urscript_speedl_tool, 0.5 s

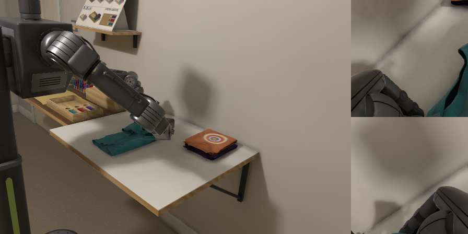R -34 522 1338, -55 14 83, 84 7 54, 1, tips 11 29 106, 15 42 105, 3 43 107, -11 39 102, -24 40 92. L -123 540 1439, -6 97 -23, -84 -17 -52, 0, tips 14 -30 106, 21 -40 105, 7 -42 107, -11 -38 102, -23 -40 92. Base. Camera 1385, 2 35 94, 100 -7 0

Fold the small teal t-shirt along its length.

speedl(in_tool([-0.029, 0.014, 0.007, -0.20, -0.01, 0.16]), a=5) # right
rq_move(255) # right
set_thumb([0.000, 0.000, 0.000]) # right
set_index([0.000, 0.000, 0.000]) # right
set_middle([0.000, 0.000, 0.000]) # right
set_ring([0.000, 0.000, 0.000]) # right
set_little([0.000, 0.000, 0.000]) # right
speedl(in_tool([-0.010, -0.020, 0.036, 0.00, 0.00, 0.00]), a=5) # left
rq_move(255) # left
set_thumb([0.000, 0.000, 0.000]) # left
set_index([0.000, 0.000, 0.000]) # left
set_middle([0.000, 0.000, 0.000]) # left
set_ring([0.000, 0.000, 0.000]) # left
set_little([0.000, 0.000, 0.000]) # left
set_base([0.000, 0.000, 0.000])
